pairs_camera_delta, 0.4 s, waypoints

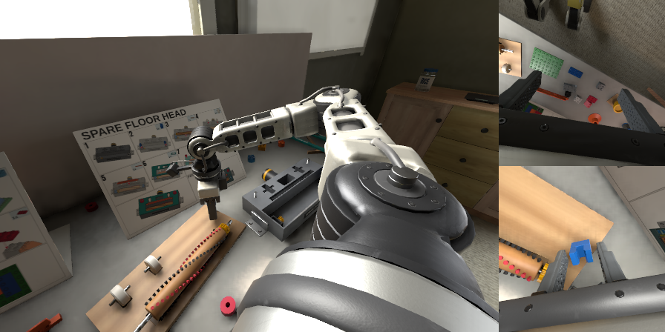R -104 120 561, 0 82 57, -20 -56 81, 42. L -269 181 -64, 0 82 57, -51 49 -71, 110. Base. Head -59 35. Camera 457, 0 -82 -57

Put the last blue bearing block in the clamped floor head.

R: position x=+0 y=+0 z=+0 grip=-21 | base forward=+0 left=+0 turn_left=+0.0
